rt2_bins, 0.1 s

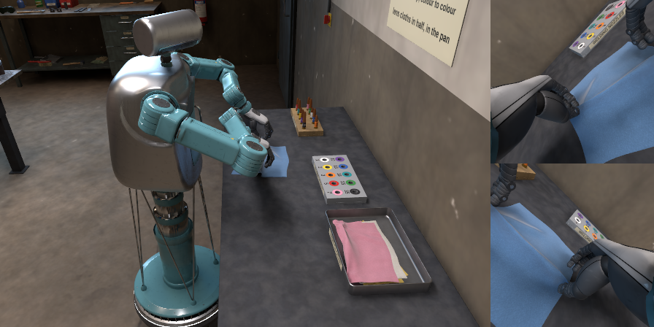R 381 -13 48, 0 0 -100, 100 -7 0, 39, tips 15 19 125, 21 73 126, 4 73 125. L 390 179 57, 1 0 -100, -100 4 -1, 5, tips 16 -48 122, 21 -61 124, 4 -74 124. Base. Camera 325 -1308 846, 0 85 -52, 100 -2 -3

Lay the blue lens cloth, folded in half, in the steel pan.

0 128 128 128 128 128 128 138 128 128 128 128 128 128 128 128 128 128 128 128 128 128 128 255 128 128 128 128 128 128 128 128 128 128 128 128
